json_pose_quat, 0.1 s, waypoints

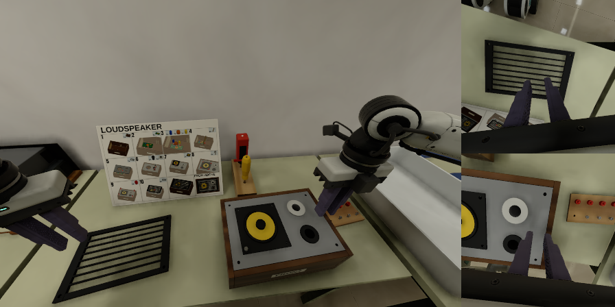R 321 -305 935, -4 2 -100, -6 -100 -1, 21. L 360 299 950, 0 0 -100, -33 95 0, 24. Base. Camera 154 -17 1308, 76 -15 -63, -19 -98 0
{"right": {"position": [0.321, -0.305, 0.935], "rotation": [0.008, -0.999, 0.032, 0.019], "gripper": 0.021}, "left": {"position": [0.360, 0.299, 0.950], "rotation": [0.001, 0.165, -0.986, 0.000], "gripper": 0.024}, "base": [0.000, 0.000, 0.000]}

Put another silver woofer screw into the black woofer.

{"right": {"position": [0.333, -0.358, 0.912], "rotation": [0.011, -0.999, 0.023, 0.048]}, "left": {"position": [0.359, 0.299, 0.951], "rotation": [-0.002, 0.161, -0.987, -0.002]}, "base": [-0.001, 0.000, 0.000]}
